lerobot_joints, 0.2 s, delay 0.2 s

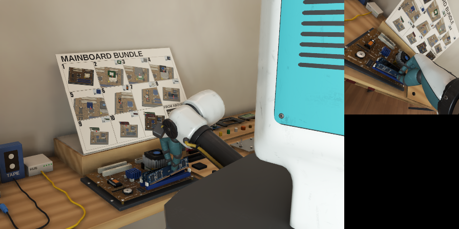R joints 5 -4 110 -21 -71 10, 475 -271 66, 12 -18 -98, 96 -24 16, 0, tips 15 40 124, 16 54 125, 7 44 66, -10 41 59, -22 41 54. Torso joints 383. Base. Camera -104 389 432, 64 -73 -26, -75 -66 1
{"j1.pos": 5.3, "j2.pos": -3.8, "j3.pos": 110.4, "j4.pos": -21.0, "j5.pos": -70.7, "j6.pos": 9.9, "grip.pos": 0, "thumb_x.pos": 15.2, "thumb_y.pos": 40.5, "thumb_z.pos": 124.2, "index_x.pos": 16.5, "index_y.pos": 53.8, "index_z.pos": 125.5, "middle_x.pos": 6.5, "middle_y.pos": 44.3, "middle_z.pos": 65.9, "ring_x.pos": -9.7, "ring_y.pos": 41.3, "ring_z.pos": 58.9, "little_x.pos": -21.6, "little_y.pos": 40.9, "little_z.pos": 53.7, "t1.pos": 383.0, "forward.pos": 0.0, "left.pos": 0.0, "turn_left.pos": 0.0}

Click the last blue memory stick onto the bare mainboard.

{"j1.pos": 4.5, "j2.pos": -0.2, "j3.pos": 111.0, "j4.pos": -14.5, "j5.pos": -71.0, "j6.pos": 12.6, "grip.pos": 0, "thumb_x.pos": 19.8, "thumb_y.pos": 67.6, "thumb_z.pos": 111.1, "index_x.pos": 21.5, "index_y.pos": 28.2, "index_z.pos": 112.4, "middle_x.pos": 6.5, "middle_y.pos": 44.3, "middle_z.pos": 66.0, "ring_x.pos": -9.7, "ring_y.pos": 41.4, "ring_z.pos": 58.7, "little_x.pos": -21.5, "little_y.pos": 40.9, "little_z.pos": 53.2, "t1.pos": 383.0, "forward.pos": -0.1, "left.pos": 0.3, "turn_left.pos": 0.0}
